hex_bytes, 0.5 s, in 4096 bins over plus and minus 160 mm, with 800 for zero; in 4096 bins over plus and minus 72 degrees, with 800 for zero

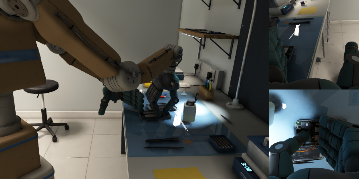R 144 422 973, -11 99 -2, -97 -11 -20, 23, tips 0 -26 180, 43 23 183, 14 23 183, -14 23 183, -43 23 183. L -43 412 951, 34 26 -90, -94 14 -31, 156, tips 0 97 180, 43 -93 183, 14 -93 183, -14 -93 183, -43 -93 183. Camera 459, 1 33 95, 100 -4 0

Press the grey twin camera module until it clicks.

81181885F7F3803806D83800800800800800800800800800800800800800800800804811803800800800000800800800800800800800800800800800800800800800
